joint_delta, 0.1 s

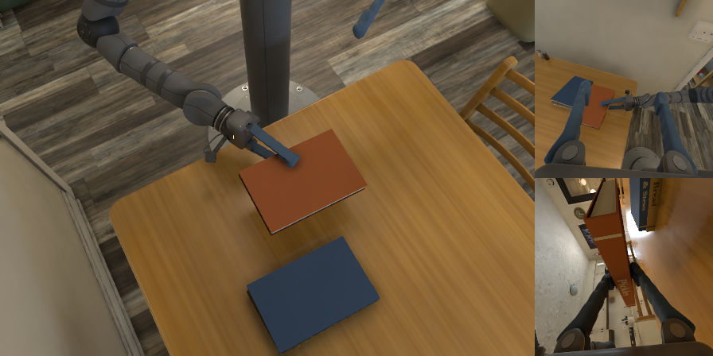R joints 9 37 -40 107 6 -3 119, 560 -77 871, 76 65 -6, -4 -4 -100, 24. L joints 51 43 -30 140 -127 78 -6, 429 26 1182, 40 -83 -40, -90 -43 0, 124. Camera 994 -210 1806, -40 7 -91, 24 97 -3

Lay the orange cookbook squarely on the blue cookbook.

R504497501489495515495476
